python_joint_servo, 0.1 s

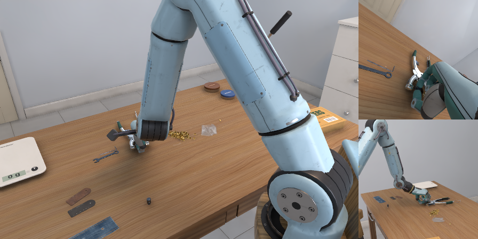R joints 27 33 1 133 42 -42 -13, 698 -370 9, 13 -24 -96, 49 -83 27, 0, tips 18 35 106, 19 56 107, 7 45 65, -10 42 57, -22 41 52. Torso joints 488. Camera 395 399 581, 18 -85 -50, -98 -21 0
arm.servo_j([0.477, 0.570, 0.024, 2.322, 0.740, -0.732, -0.229])
arm.gripper.move(0.000)
arm.move_thumb(0.018, 0.035, 0.106)
arm.move_index(0.019, 0.056, 0.107)
arm.move_middle(0.007, 0.045, 0.065)
arm.move_ring(-0.010, 0.042, 0.057)
arm.move_little(-0.022, 0.041, 0.052)
torso.move(0.488)

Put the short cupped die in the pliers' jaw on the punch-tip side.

arm.servo_j([0.480, 0.590, 0.027, 2.319, 0.726, -0.746, -0.212])
arm.move_thumb(0.018, 0.039, 0.105)
arm.move_index(0.019, 0.054, 0.106)
arm.move_ring(-0.011, 0.043, 0.057)
arm.move_little(-0.021, 0.041, 0.052)
